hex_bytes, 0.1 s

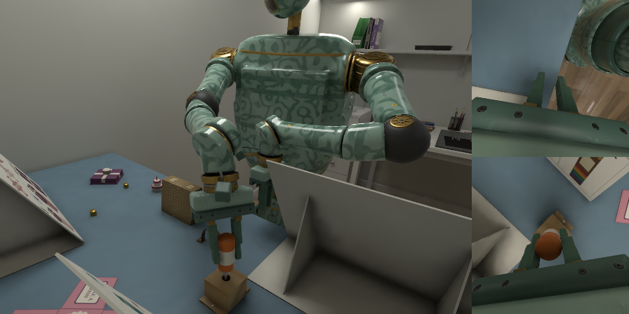R -3 348 423, 12 95 -29, -94 2 -33, 31. L 98 391 689, -1 100 0, 60 1 80, 20. Base. Camera 454, 1 34 94, 100 -4 0

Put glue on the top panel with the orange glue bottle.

82B7F8776800800800C59800800800800800800D10800800800
